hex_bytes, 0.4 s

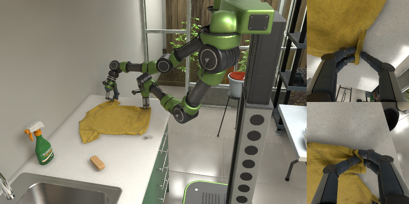R -317 835 1493, 0 100 0, 63 0 78, 0, tips 0 -2 137, 12 7 141, -12 8 142. L -85 835 1395, 0 100 0, -8 0 100, 12, tips 0 15 145, 12 -14 146, -12 -14 146. Base. Camera 994, -2 50 87, 100 5 0

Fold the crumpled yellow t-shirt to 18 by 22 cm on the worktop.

8027DC805800800800FFF80080B80D8007F28038007FB8127FA7D3803800800800FFF80078F7DA80086D7E880086C7E8800800800
